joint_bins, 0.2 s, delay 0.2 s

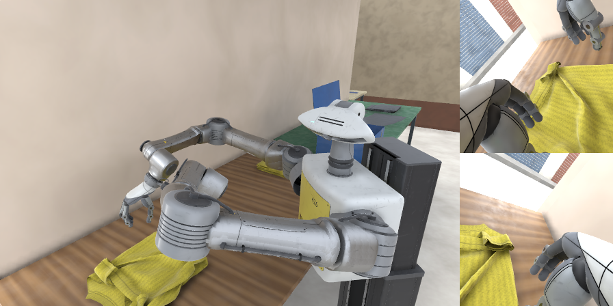R joints 82 67 -71 98 -109 63 -132, 669 -213 137, 0 -1 -100, 99 12 0, 45, tips 14 20 134, 25 81 135, 7 81 135, -11 81 132. L joints 104 31 -82 107 -111 91 -71, 517 -56 137, 0 0 -100, -98 -17 0, 45, tips 14 -20 134, 25 -81 135, 7 -81 135, -12 -82 131. Torso joints 605. Base. Camera 426 717 741, -9 -93 -36, -99 10 -2

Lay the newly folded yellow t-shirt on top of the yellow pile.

116 142 129 138 137 111 104 111 128 128 128 128 128 128 128 128 128 128 128 128 128 108 126 118 131 139 151 110 128 128 128 128 128 128 128 128 128 128 128 128 128 128 128 128
